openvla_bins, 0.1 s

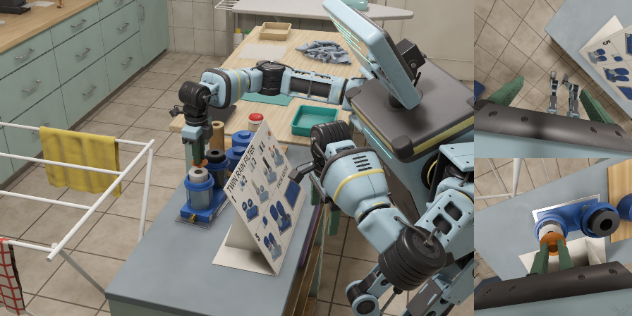R -115 -1 1695, 2 86 51, 37 -48 79, 18. L 205 134 1322, 1 86 51, -21 -50 84, 110. Base. Camera 1876, -1 -86 -51

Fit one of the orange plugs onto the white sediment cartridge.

127 128 128 128 128 128 17 128 128 128 128 128 128 255 128 128 128
